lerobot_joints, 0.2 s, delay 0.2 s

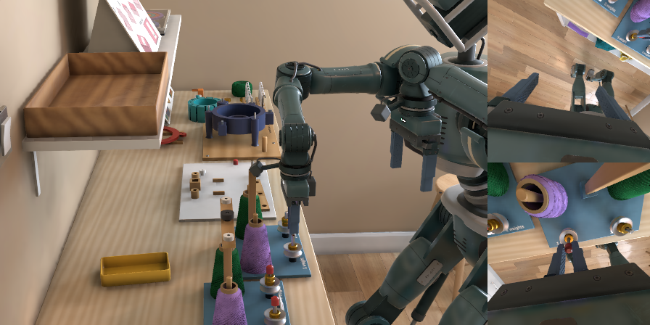R joints 93 4 -99 81 -86 82 -93, 454 49 97, 0 0 -100, -20 -98 0, 14. L joints 127 71 -92 125 -61 109 -122, 307 286 301, 0 0 -100, 0 -100 0, 110. Torso joints 338. Base. Camera 964 1445 830, -25 -90 -36, -96 27 0
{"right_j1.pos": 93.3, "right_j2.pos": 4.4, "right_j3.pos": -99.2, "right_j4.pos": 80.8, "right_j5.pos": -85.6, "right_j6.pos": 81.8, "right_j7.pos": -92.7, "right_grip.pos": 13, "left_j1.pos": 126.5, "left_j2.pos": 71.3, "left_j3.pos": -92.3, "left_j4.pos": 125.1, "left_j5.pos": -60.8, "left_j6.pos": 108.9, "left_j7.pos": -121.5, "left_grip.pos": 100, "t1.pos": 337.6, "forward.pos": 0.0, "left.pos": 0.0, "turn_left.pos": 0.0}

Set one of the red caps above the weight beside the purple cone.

{"right_j1.pos": 92.0, "right_j2.pos": 4.1, "right_j3.pos": -100.2, "right_j4.pos": 80.4, "right_j5.pos": -86.7, "right_j6.pos": 80.5, "right_j7.pos": -92.7, "right_grip.pos": 7, "left_j1.pos": 126.5, "left_j2.pos": 71.3, "left_j3.pos": -92.3, "left_j4.pos": 125.1, "left_j5.pos": -60.8, "left_j6.pos": 108.9, "left_j7.pos": -121.5, "left_grip.pos": 100, "t1.pos": 337.6, "forward.pos": 0.0, "left.pos": -0.3, "turn_left.pos": 0.0}
